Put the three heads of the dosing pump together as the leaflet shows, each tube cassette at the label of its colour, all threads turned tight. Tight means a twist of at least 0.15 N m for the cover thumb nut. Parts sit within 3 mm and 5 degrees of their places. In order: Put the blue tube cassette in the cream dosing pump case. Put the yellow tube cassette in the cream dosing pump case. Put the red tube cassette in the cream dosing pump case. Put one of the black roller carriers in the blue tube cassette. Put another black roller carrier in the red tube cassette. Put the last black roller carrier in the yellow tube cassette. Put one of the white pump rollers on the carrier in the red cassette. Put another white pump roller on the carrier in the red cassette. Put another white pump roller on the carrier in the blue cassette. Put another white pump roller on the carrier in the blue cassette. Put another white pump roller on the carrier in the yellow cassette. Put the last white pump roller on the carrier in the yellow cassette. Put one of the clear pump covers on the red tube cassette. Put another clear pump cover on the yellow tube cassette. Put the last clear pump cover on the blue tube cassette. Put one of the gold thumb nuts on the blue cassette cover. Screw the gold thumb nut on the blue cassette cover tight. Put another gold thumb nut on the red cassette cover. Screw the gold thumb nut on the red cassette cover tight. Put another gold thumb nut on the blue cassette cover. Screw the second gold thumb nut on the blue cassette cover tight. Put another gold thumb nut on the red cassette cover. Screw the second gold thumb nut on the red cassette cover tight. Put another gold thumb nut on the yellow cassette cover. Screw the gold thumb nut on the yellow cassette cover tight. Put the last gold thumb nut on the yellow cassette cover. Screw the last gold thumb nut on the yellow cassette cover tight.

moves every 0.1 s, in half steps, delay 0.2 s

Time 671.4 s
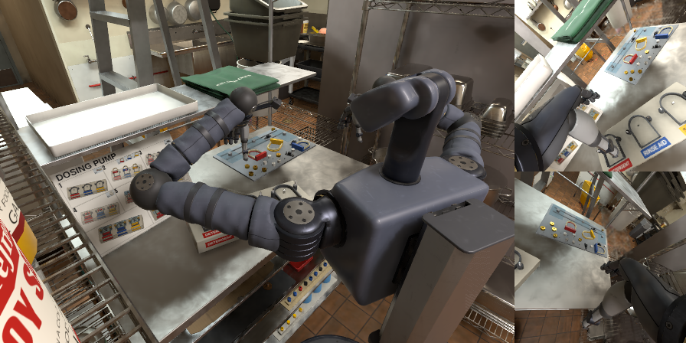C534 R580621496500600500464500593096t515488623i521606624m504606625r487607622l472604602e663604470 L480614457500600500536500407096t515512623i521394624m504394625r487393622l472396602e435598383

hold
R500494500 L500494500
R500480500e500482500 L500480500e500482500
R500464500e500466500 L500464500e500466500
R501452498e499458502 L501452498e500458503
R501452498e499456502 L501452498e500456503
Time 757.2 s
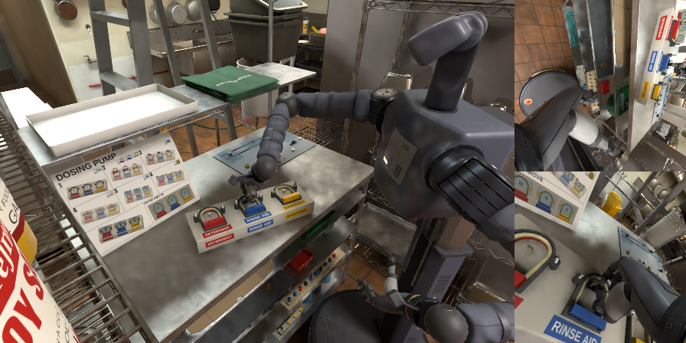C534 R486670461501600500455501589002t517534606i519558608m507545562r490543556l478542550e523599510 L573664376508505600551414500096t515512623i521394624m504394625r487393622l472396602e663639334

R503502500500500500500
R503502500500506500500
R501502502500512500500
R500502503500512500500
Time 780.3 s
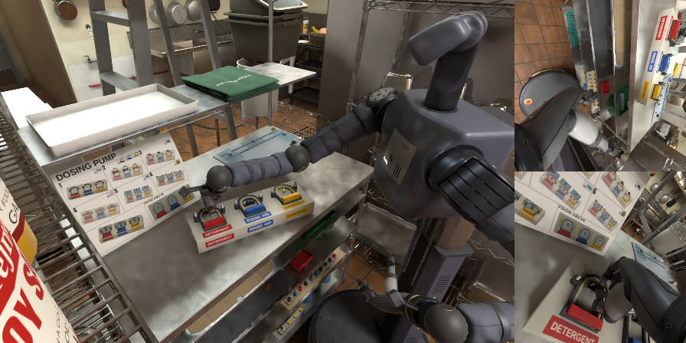C534 R452669445500600500456500590002t517534606i518558608m507545563r490542556l478542551e529632469 L573664376508505600551414500096t515512623i521394624m504394625r487393622l472396602e663639334

hold
Rt501505498i501494496r500501500
R500502500500496500500
R499502498500490500500
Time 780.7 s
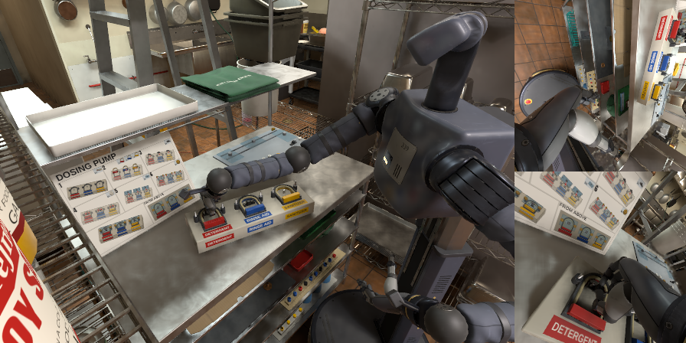C534 R452670445500600500455500590002t518534606i518558608m507545563r490542556l478542551e529632469 L573664376508505600551414500096t515512623i521394624m504394625r487393622l472396602e663639334

hold
R501502502500500500500
R503502500500508500500
R501502502500514500500e492488496
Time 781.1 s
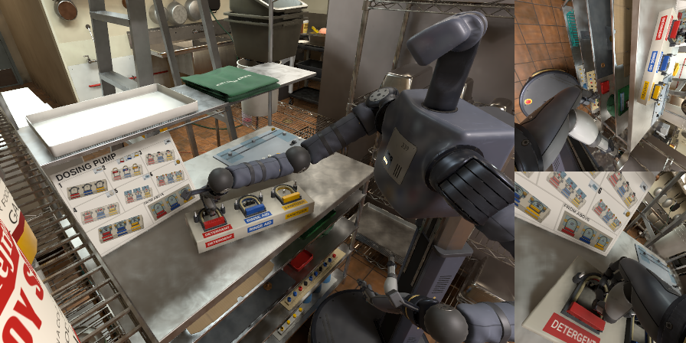C534 R452670445500600501452500588002t518534606i518558607m507545563r490543556l478542551e529633470 L573664376508505600551414500096t515512623i521394624m504394625r487393622l472396602e663639334

R500502503500512500500
R498500501500508500500
R497500500500502500500
R497498500500494500500
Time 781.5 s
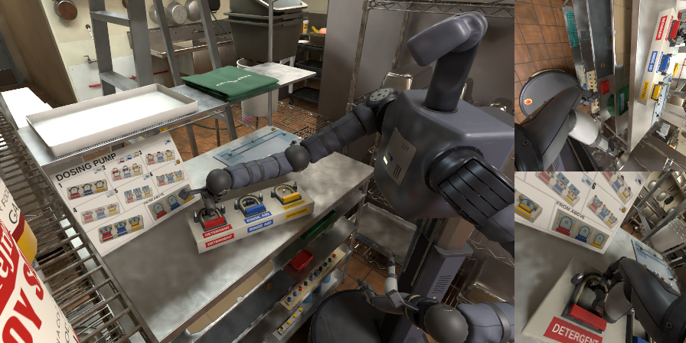C534 R452670445500600500460500592002t518534606i518558607m507545563r490543556l478542551e528631468 L573664376508505600551414500096t515512623i521394624m504394625r487393622l472396602e663639334

R500500497500490500500
R503500498500488500500e501504517
R503500500500490500500
R501500502
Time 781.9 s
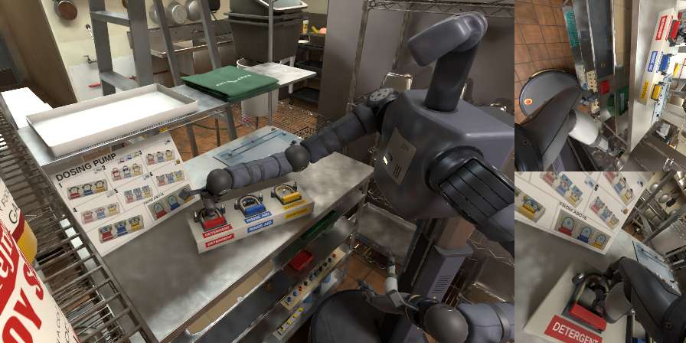C534 R452670444500600501454499589002t518534606i518558607m507545563r490543556l478542551e528632470 L573664376508505600551414500096t515512623i521394624m504394625r487393622l472396602e663639334

R500502503500502500500
R498504501500508500500
R499502498500508500500
hold
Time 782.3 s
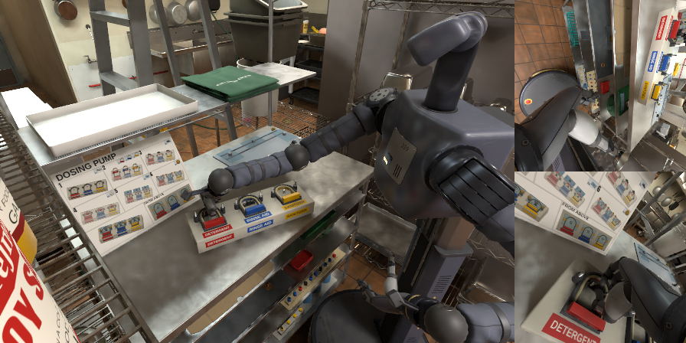C534 R452671445500600501455499589002t518534606i518557607m507545563r490543556l478542551e528632471 L573664376508505600551414500096t515512623i521394624m504394625r487393622l472396602e663639334

hold
hold
R500504500
R500510500
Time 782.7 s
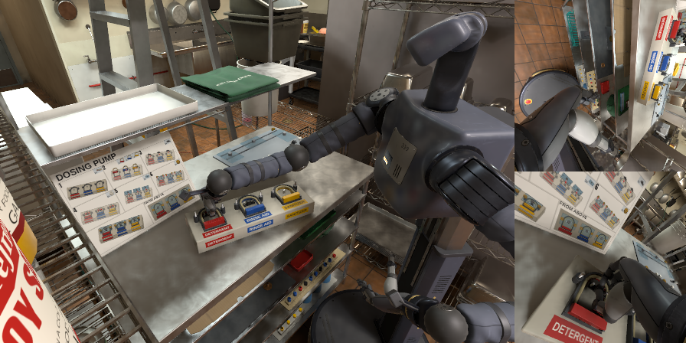C534 R452671445500600501456499590002t518534606i518557607m507545563r490543556l478542551e528631470 L573664376508505600551414500096t515512623i521394624m504394625r487393622l472396602e663639334

R500512500
R500512500
R500510500
R500506500
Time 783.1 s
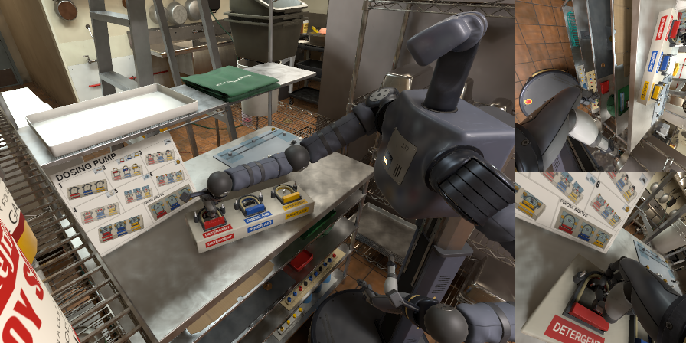C534 R452673445500600501456499590002t518534606i518558607m507545563r490543556l478542551e528632470 L573664376508505600551414500096t515512623i521394624m504394625r487393622l472396602e663639334

R500504500
hold
hold
hold
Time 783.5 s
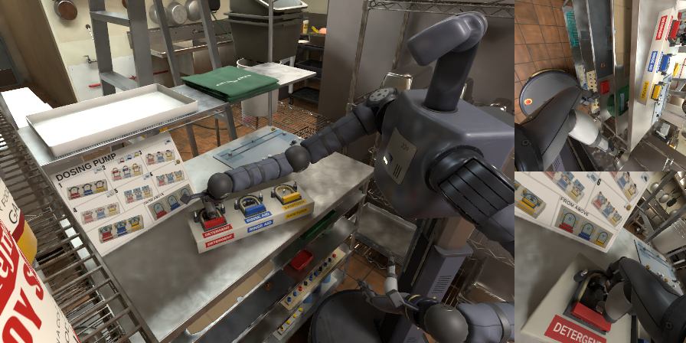C534 R453674445500600501456499590002t518534606i518558608m507545563r490543556l478542551e529633470 L573664376508505600551414500096t515512623i521394624m504394625r487393622l472396602e663639334

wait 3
Rt500503499i501497499
Rt499500500i500499500
Rt500498500i500502500
Rt500497501i499503500
Rt501498500
Rt500499500i500501500
R500490500t500499500
R500474500t500498500
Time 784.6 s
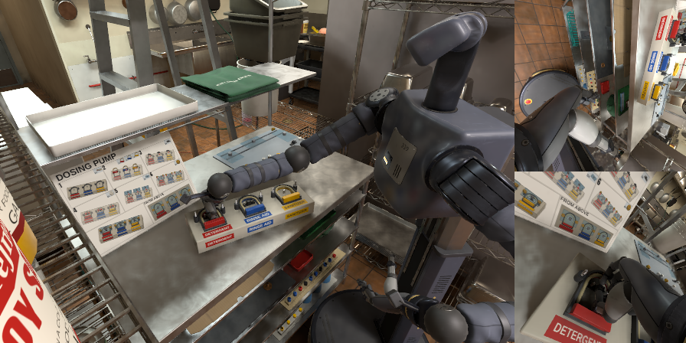C534 R452674445500600501456500590005t518532606i518560607m507545563r490543556l478542551e529633470 L573664376508505600551414500096t515512623i521394624m504394625r487393622l472396602e663639334

R507462512t500499500i500501500m500500501
R520464535500498500500t500501500m500499505r500498504l500500503
R532474556500496500500t500501500m500498507r500499503l500499504
R539482571500496500500m500498508r500498507l501497504
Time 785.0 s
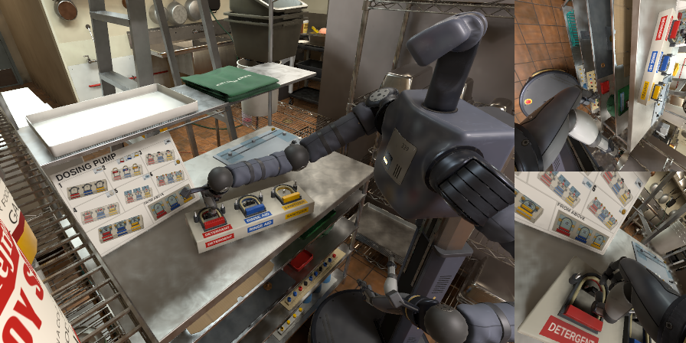C534 R454667448500600501455499590006t518531606i518561607m507545564r490542557l478542552e529633474 L573664376508505600551414500096t515512623i521394624m504394625r487393622l472396602e663639334

R541486577500496500500i500501500m500500506l501498504e512500611
R547498585500496500500r500499505l500500503e512478634
R553510593500494497500m500501502r500500502l500500503e530486627
R555514594r500500502e546502609
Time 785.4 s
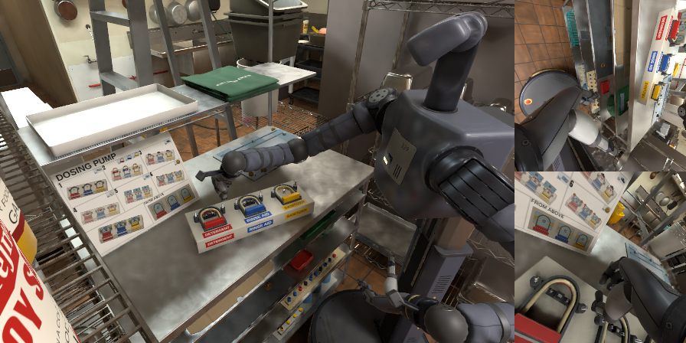C534 R464664465499600501453499588005t518532606i518562607m507543573r490540564l478539557e532635497 L573664376508505600551414500096t515512623i521394624m504394625r487393622l472396602e663639334

R555512594499494498500
R553510593499494498500l501500501
R553510593499494498500
R553512593500496500500
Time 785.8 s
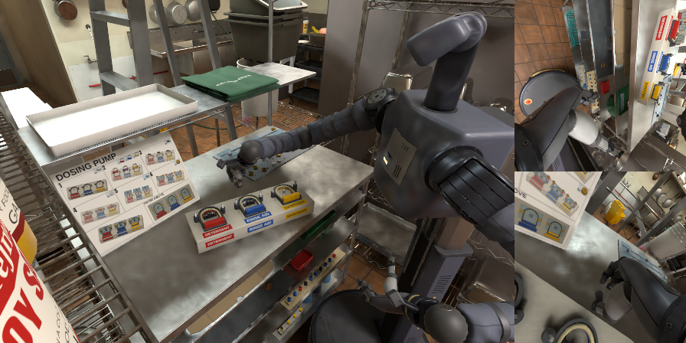C534 R476667485499600500448500586006t518532606i518562607m507544574r490540566l479539559e544635520 L573664376508505600551414500096t515512623i521394624m504394625r487393622l472396602e663639334

R553512593500496500500e574476587
R553512593502494499500
R553510593502494499500
R553510593499494498500
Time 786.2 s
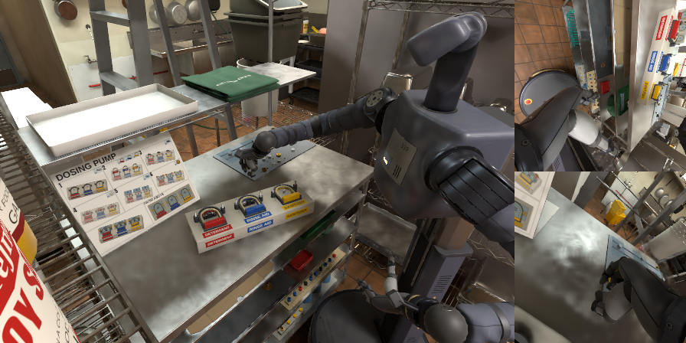C534 R487670506499600501445499583006t518532606i518562607m507544574r490540566l479539559e561631539 L573664376508505600551414500096t515512623i521394624m504394625r487393622l472396602e663639334

R553510593499494498500
R555510594500494500500
R553510593500496500500
R553510593500496500500
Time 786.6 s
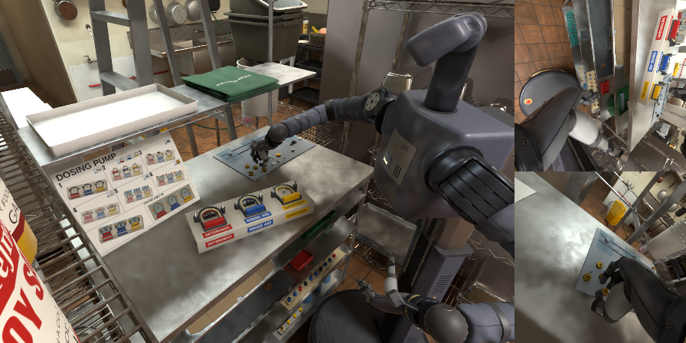C534 R501672529500600500441500581006t518532606i518562607m507544574r490540566l479539559e579616554 L573664376508505600551414500096t515512623i521394624m504394625r487393622l472396602e663639334

R553508593500494500500
R553508593500494500500
R553508593500494500500
R553508593e519398492
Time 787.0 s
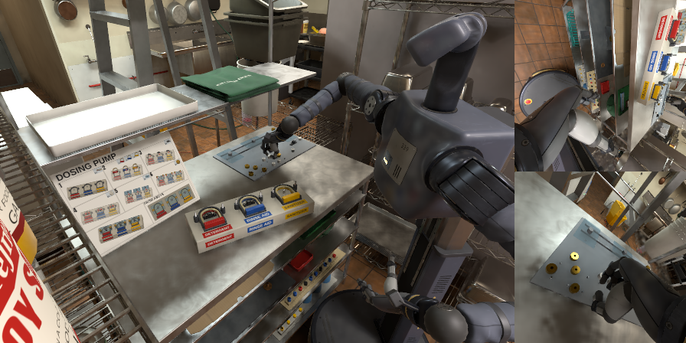C534 R511674547500600501438499578006t518532606i518562607m507544574r490540566l479539559e591589560 L573664376508505600551414500096t515512623i521394624m504394625r487393622l472396602e663639334

R553508593500496500500e517422489
R553508593500494500500e517440489
R555510595499494498500e513454490
R553508593500494500500
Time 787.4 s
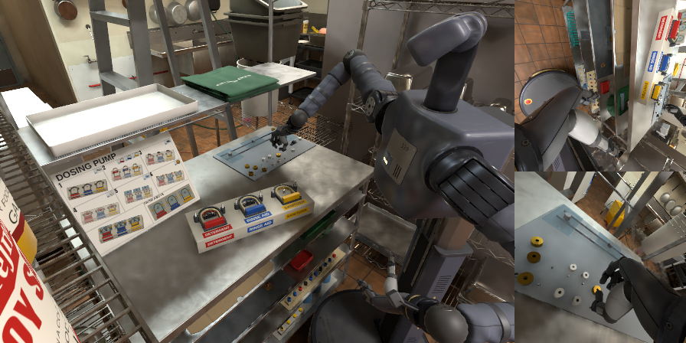C534 R523676567500600501435500576006t518532606i518562607m507544574r490540566l479539559e594570558 L573664376508505600551414500096t515512623i521394624m504394625r487393622l472396602e663639334

R553508593500494500500
R553508593500494500500
R551510587500496500500
R542508572500496500500
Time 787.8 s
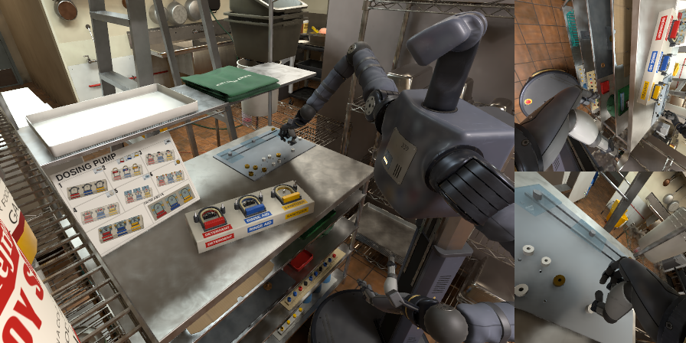C534 R536678591500600500431500572006t518532606i518562607m507544574r490540566l479539559e597566557 L573664376508505600551414500096t515512623i521394624m504394625r487393622l472396602e663639334

R530506550
R516502526
hold
hold
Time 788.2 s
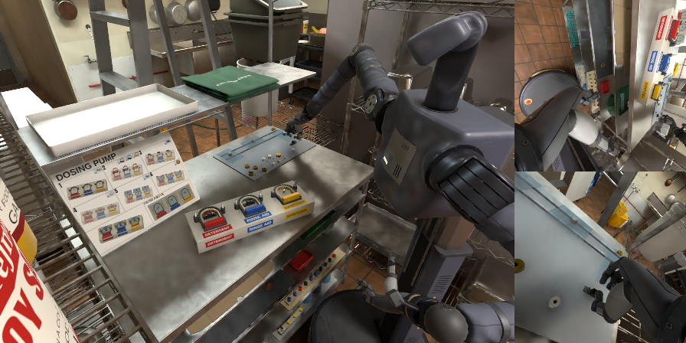C534 R542679600500600500430500571006t518532606i518562607m507544574r490540566l479539559e600568558 L573664377508505600551414500096t515512623i521394624m504394625r487393622l472396602e663639334

hold
hold
hold
hold
R502512499t500498500i500502500
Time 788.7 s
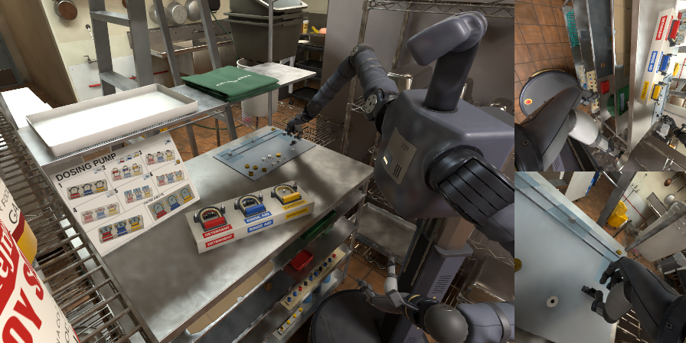C534 R542679600500600500430500571006t518532606i518562607m507544574r490540566l479539559e600568558 L573664376508505600551414500096t515512623i521394624m504394625r487393622l472396602e663639334

R503522498
R502526499
R500524500
R499518498
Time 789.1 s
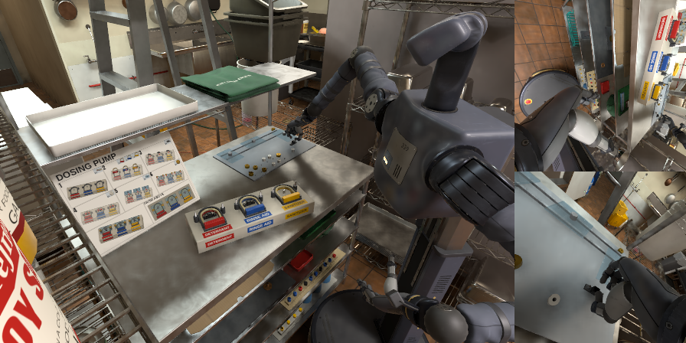C534 R542683600500600500430500572008t518530606i518564608m507544574r490540566l479539559e600571559 L573664376508505600551414500096t515512623i521394624m504394625r487393622l472396602e663639334

R499512498
hold
hold
hold
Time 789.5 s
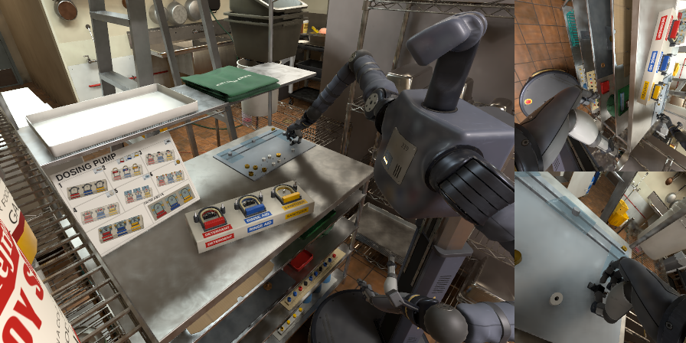C534 R542686599500600500430500572008t518530606i518564608m507544574r490540566l479539559e600574559 L573664376508505600551414500096t515512623i521394624m504394625r487393622l472396602e663639334

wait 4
Rt500505500i500495500
hold
Ri500495500
Ri501495500
Rt500498500i500499500
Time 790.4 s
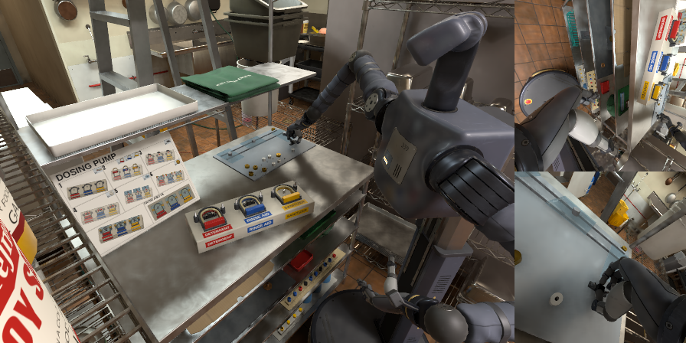C534 R542686599500600500430500572002t518534606i518560608m507544574r490540566l479539559e600574559 L573664376508505600551414500096t515512623i521394624m504394625r487393622l472396602e663639334

Rt500500498i500498498m500500499r500500498l500500499
Rt501504497i501496497m500500497r500500497l500500497
hold
R500492500t501505498i501495498m500500497r500500497l501500497
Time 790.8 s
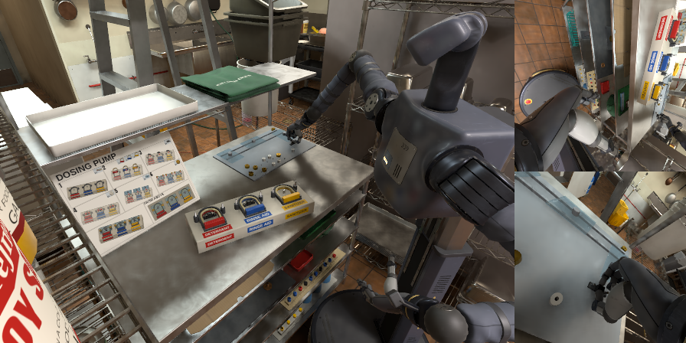C534 R542686599500600500430500572002t518534605i518558607m507544573r490540564l479539558e600574559 L573664376508505600551414500096t515512623i521394624m504394625r487393622l472396602e663639334

R500480500t500505499m500500497r500500497
R499474486500502500500m500500497l501501498
R494478461500504500500m500500497r500500497l500500498
R489480435500506500500
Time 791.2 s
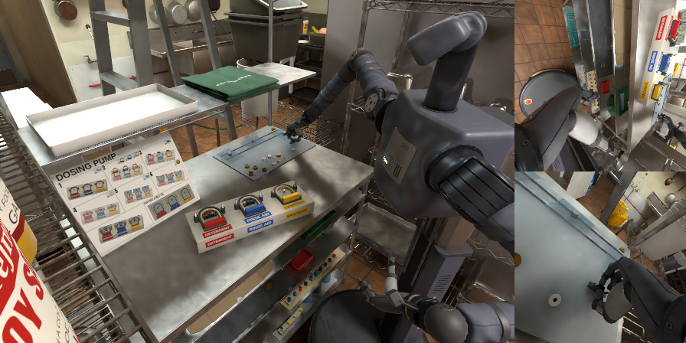C534 R542683598500600500430500572001t518535606i519558607m507544569r490540561l479540555e600570558 L573664377508505600551414500096t515512623i521394624m504394625r487393622l472396602e663639334

R484482413500506500500t500505498i501494498m500500497r500501497l500500498
R481482402500506500500
R482484400500508500500i501494497m500500497r500501498l500501498
R482486400500508500500e494496499
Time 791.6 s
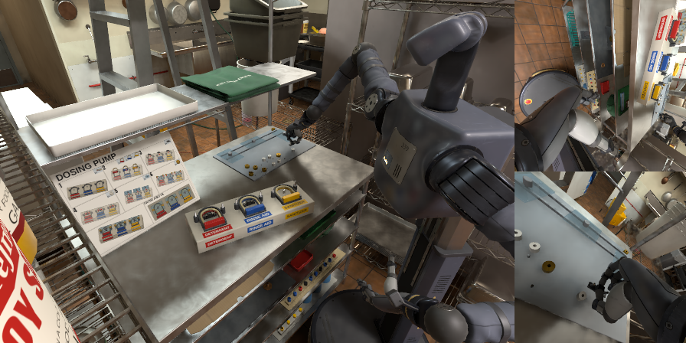C534 R539679581500600500434500575001t518535606i519558608m507544565r490541558l479540553e602566557 L573664376508505600551414500096t515512623i521394624m504394625r487393622l472396602e663639334

R482486400500506500500
R482486400499506498500m500501499r499501499l500501499
R482486400497508500500
R483486398498508501500
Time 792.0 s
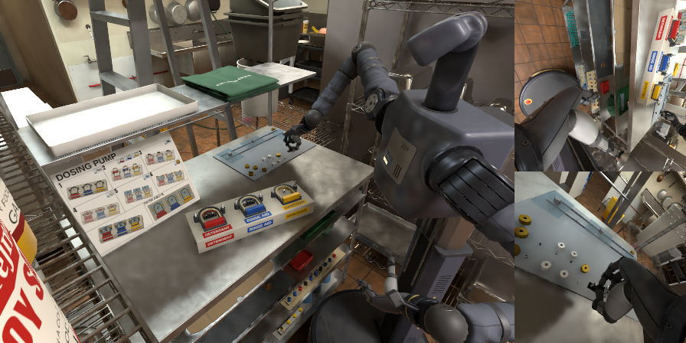C534 R535675559500600501438500579001t518535606i519558608m507544563r490541557l478541551e600567557 L573664376508505600551414500096t515512623i521394624m504394625r487393622l472396602e663639334

R482486400500506500500r500502499
R482486400499506498500
R482486400499508498500
R480486401500508500500
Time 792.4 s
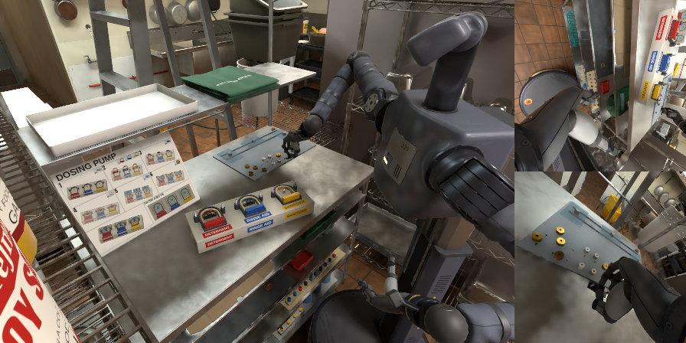C534 R531672536500600500443500582002t518535606i519558608m507545563r490543556l478542551e596579560 L573664376508505600551414500096t515512623i521394624m504394625r487393622l472396602e663639334

R480486401500508500500
R482486400500508500500
R482486400500506500500
R484488413500506500500
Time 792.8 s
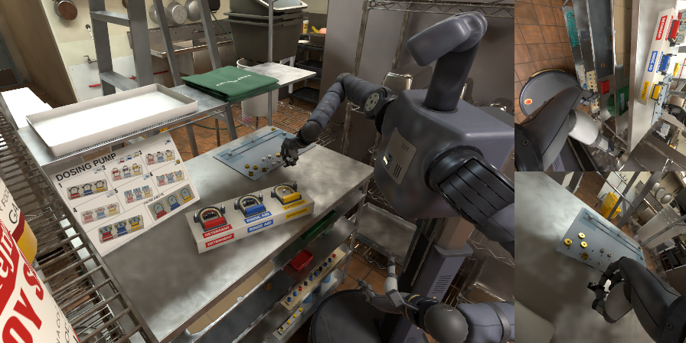C534 R527669515500600500448500585001t518535606i519558608m507545563r490543556l478542551e585604558 L573664376508505600551414500096t515512623i521394624m504394625r487393622l472396602e663639334

R487492436e438564460
R491496453500504500500e436510474
R493496459e428472480
R493496459499502498500e424454479
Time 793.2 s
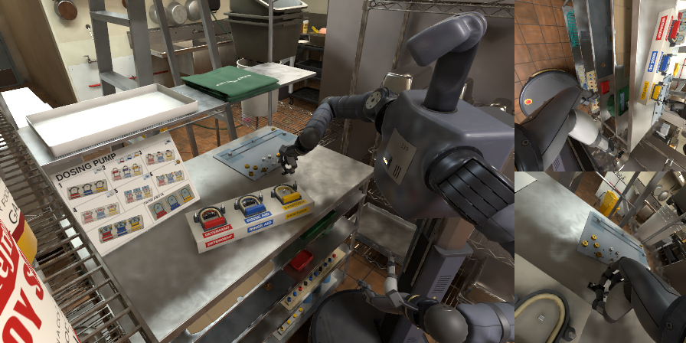C534 R524666498499600500451500587002t518534606i519558608m507545563r490543556l478542551e570618550 L573664376508505600551414500096t515512623i521394624m504394625r487393622l472396602e663639334

R491496451499504498500e414452466
R487498436500506500500e399454447
R486498427502506499500e396460434
R487504436502504499500e420478438
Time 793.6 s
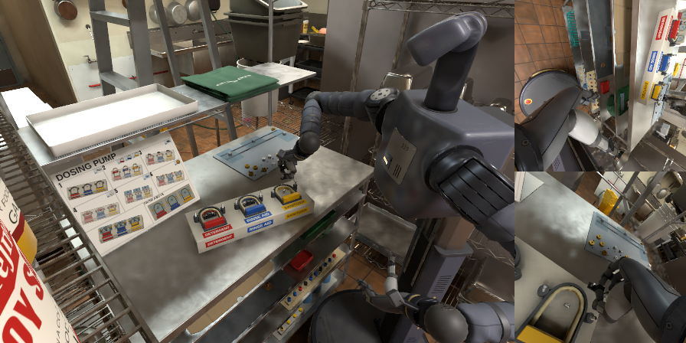C534 R522666486499600500454500589002t518534606i519558608m507545563r490543556l478542551e551609543 L573664377508505600551414500096t515512623i521394624m504394625r487393622l472396602e663639334

R490510449500504500500e446494448
R498510471e472502468
R500504490499500498500e490500487
R500500500
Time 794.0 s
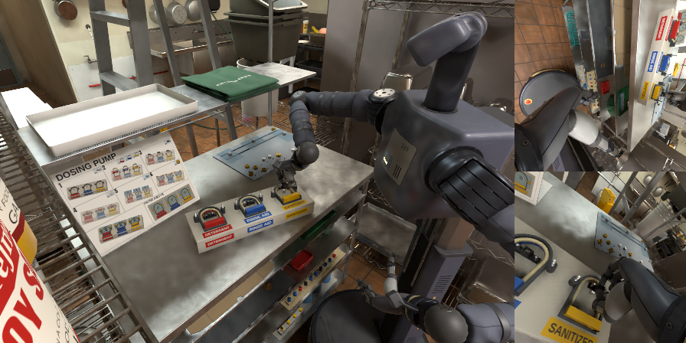C534 R520668477500600500456500590002t518534606i519558608m507545563r490543556l478542551e538606531 L573664376508505600551414500096t515512623i521394624m504394625r487393622l472396602e663639334

hold
hold
hold
hold
R500506503
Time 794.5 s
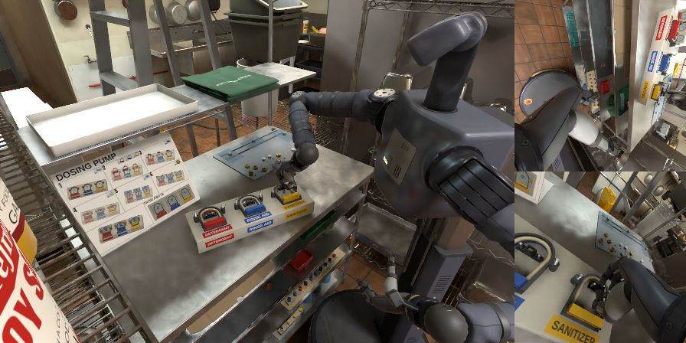C534 R520667477500600500456500590002t518534606i519558608m507545563r490543556l478542551e538606531 L573664376508505600551414500096t515512623i521394624m504394625r487393622l472396602e663639334

R500512503
R500512503
R500508500
R500504500
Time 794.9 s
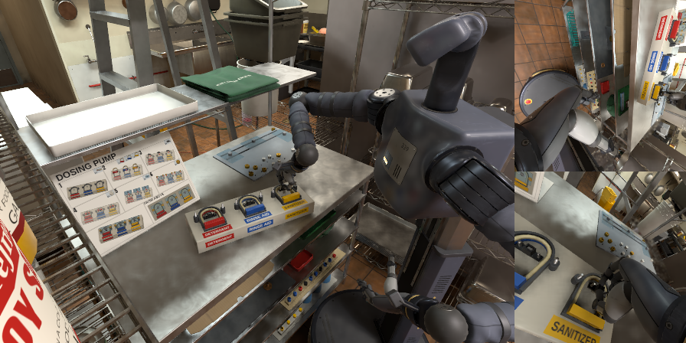C534 R520670477500600500456500590002t518534606i519558608m507545563r490543556l478542551e538607532 L573664376508505600551414500096t515512623i521394624m504394625r487393622l472396602e663639334

R500502500500498500500
R500502500500494500500
R499502498500490500500
hold
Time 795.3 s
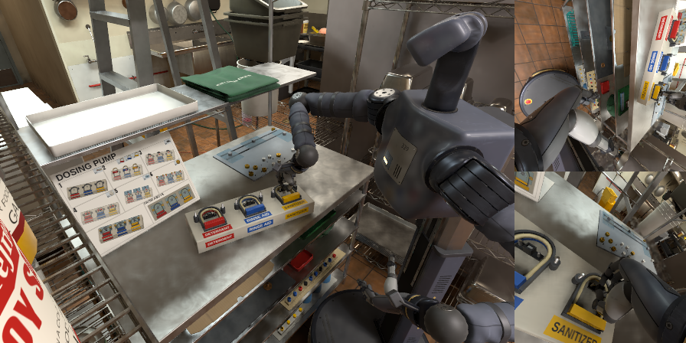C534 R520670477500600500454500589002t518534606i519558608m507545563r490543556l478542551e538607532 L573664376508505600551414500096t515512623i521394624m504394625r487393622l472396602e663639334

R502502499500502500500
R503502500500508500500
R501502502500512500500
R500500503500512500500
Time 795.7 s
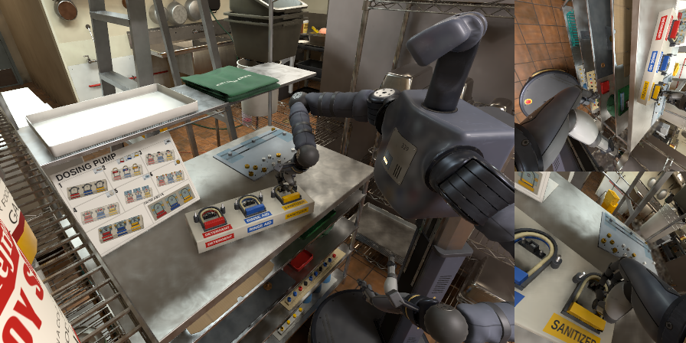C534 R520670477500600500454500589002t518534606i519558608m507545563r490543556l478542551e538607532 L573664376508505600551414500096t515512623i521394624m504394625r487393622l472396602e663639334

R498500501500508500500t502505498
R499500498500502500500
R499500498500496500500
R500500497500490500500
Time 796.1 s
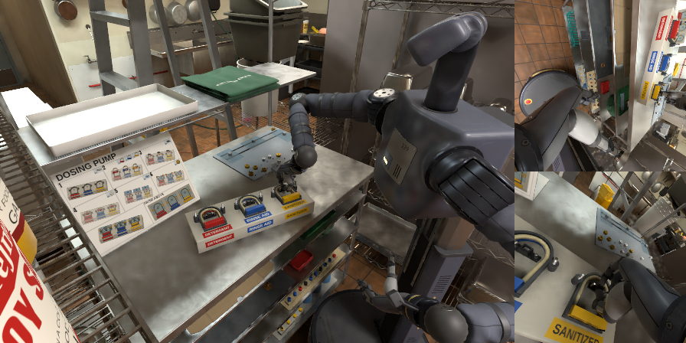C534 R520670477500600500459500591002t519534606i519558608m507545563r490543556l478542551e538608531 L573664376508505600551414500096t515512623i521394624m504394625r487393622l472396602e663639334

R502498499500486500500
R503498500500490500500
R501500502
R500504500498502501500
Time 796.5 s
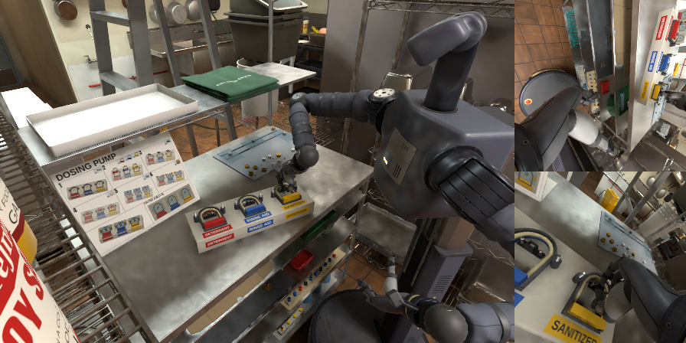C534 R520670477500600500452500588002t519534606i519558608m507545563r490543556l478542551e539607532 L573664376508505600551414500096t515512623i521394624m504394625r487393622l472396602e663639334

R498504501500508500500
R498502501500508500500
hold
hold
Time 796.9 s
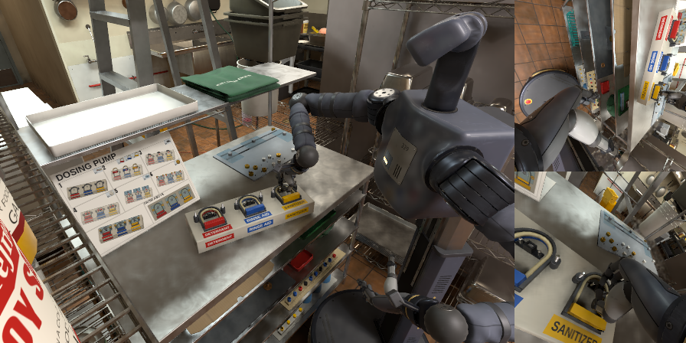C534 R520671477500600500456500590002t519534606i519558608m507545563r490543556l478542551e538608532 L573664376508505600551414500096t515512623i521394624m504394625r487393622l472396602e663639334

R500506500
R500510500
R500512500
R500512500
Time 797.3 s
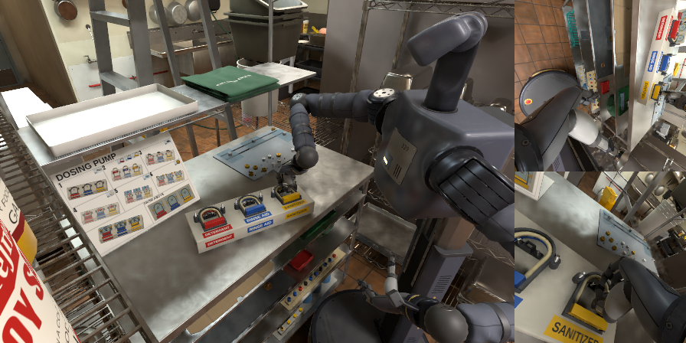C534 R520672477500600500456500590002t519534606i519558608m507545563r490543556l478542551e539608532 L573664376508505600551414500096t515512623i521394624m504394625r487393622l472396602e663639334

R500510500
R500506500
hold
hold
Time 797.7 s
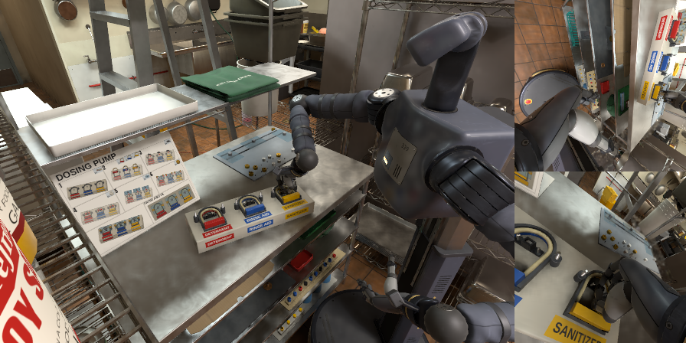C534 R520674477500600500456500590002t519534606i519557608m507545563r490543556l478542551e539609531 L573664376508505600551414500096t515512623i521394624m504394625r487393622l472396602e663639334

hold
Rt499505498
hold
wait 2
Rt500503499i500497498
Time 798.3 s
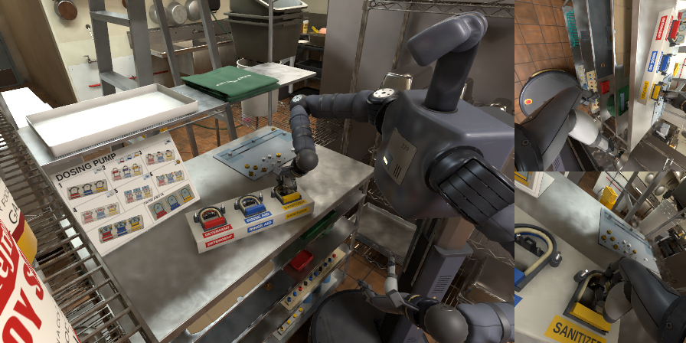C534 R520674477500600500456500590002t518534606i519558608m507545563r490543556l478542551e539609531 L573664376508505600551414500096t515512623i521394624m504394625r487393622l472396602e663639334

Rt501500500i500499500
Rt500498500i500502500
R500502500t500497501i500503500
hold
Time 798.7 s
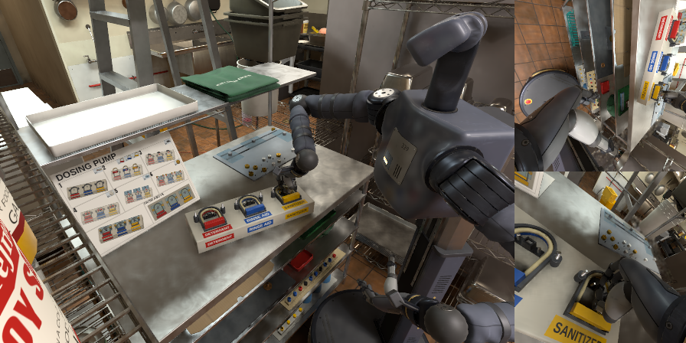C534 R520674477500600500456500590002t519534606i518558608m507545563r490543556l478542551e539609531 L573664376508505600551414500096t515512623i521394624m504394625r487393622l472396602e663639334

Rt500498500
R500492500
R500474500e496482501
R500454500i500501500m500500501e492466499
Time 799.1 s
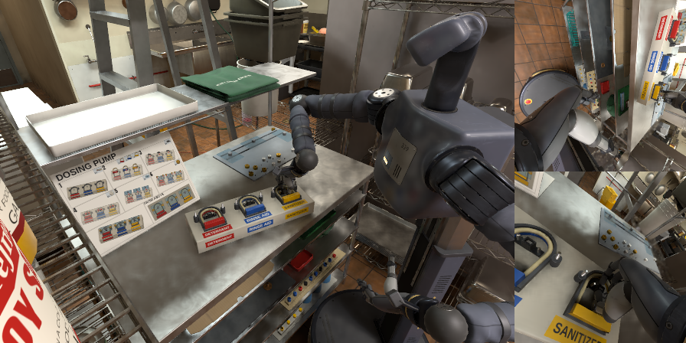C534 R520674477500600499456500590005t518532606i518560607m507545563r490543556l478542551e539609532 L573664376508505600551414500096t515512623i521394624m504394625r487393622l472396602e663639334

R500440500t500501500m500499505r500499502l500499501e488444502
R500440500t499501500m500498507r500498506l501498506e488436497
R500452500m500499507r500498504l500498504e490442497
R500470500m499500506r500498506e495462497
